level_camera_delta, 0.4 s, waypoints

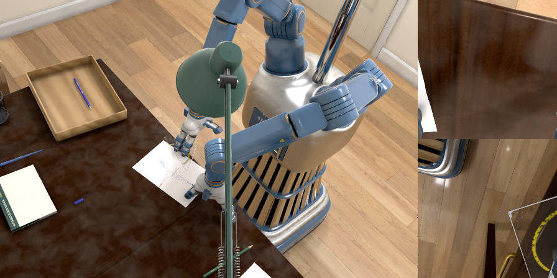R 107 1150 961, 3 100 3, -61 5 -79, 115, tips 0 -72 115, 16 71 117, -15 71 117. L 158 1151 709, 5 100 -4, 81 -6 -58, 115, tips 0 72 116, 15 -72 117, -15 -72 117. Camera 1175, 10 77 63, 99 -13 0

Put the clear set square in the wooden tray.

R501500502500501500500t500503500i500496500m500496501 L499502501500500499500t500500500i500502500m501501500
